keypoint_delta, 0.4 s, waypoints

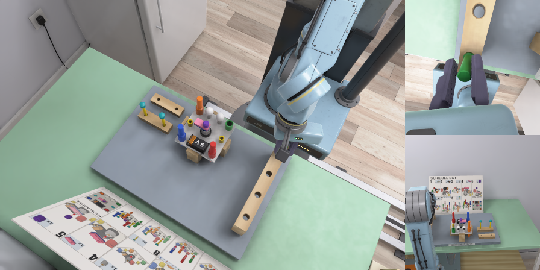R 196 707 278, -5 95 -31, -99 -1 13, 21. Camera 852, 1 91 41, 100 -1 0

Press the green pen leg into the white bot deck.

R500500500479500502521501496
